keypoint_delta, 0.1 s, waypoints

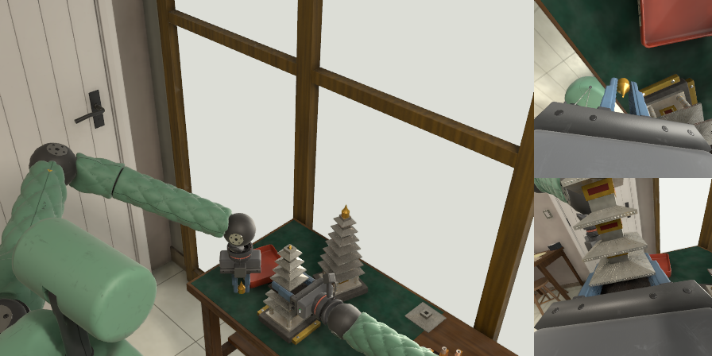R 44 1165 1239, -68 0 73, 73 0 68, 64. L -80 1246 1293, 0 100 0, 100 0 2, 21. Camera 1314, 0 56 83, 100 1 0

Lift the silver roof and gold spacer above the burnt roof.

R500494501500500499500500499 L496540501480500500522501502
